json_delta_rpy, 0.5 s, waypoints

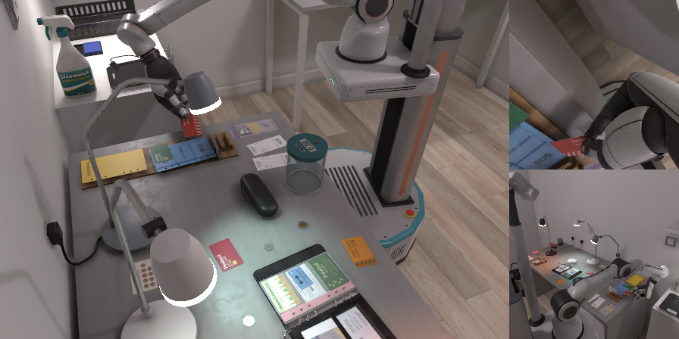R 669 107 59, -55 72 -43, 2 -50 -86, 0, tips 21 57 176, 23 74 178, 9 64 89, -14 61 79, -31 59 72. Base. Camera 618 1254 809, -11 -74 -66, -99 16 -1

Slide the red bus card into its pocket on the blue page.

{"arm": {"position": {"x": -19.9, "y": -2.9, "z": -13.1}, "rotation": {"roll": 1.2, "pitch": -0.5, "yaw": 0.6}, "thumb": {"thumb_x": 1.1, "thumb_y": 8.3, "thumb_z": -2.7}, "index": {"index_x": 1.7, "index_y": -9.5, "index_z": -3.2}, "middle": {"middle_x": 0.0, "middle_y": -0.5, "middle_z": 0.3}, "ring": {"ring_x": -0.4, "ring_y": 0.1, "ring_z": -0.5}, "little": {"little_x": 0.6, "little_y": -0.1, "little_z": 0.0}}, "base": {"forward": -0.1, "left": 0.0, "turn_left": 0.0}}
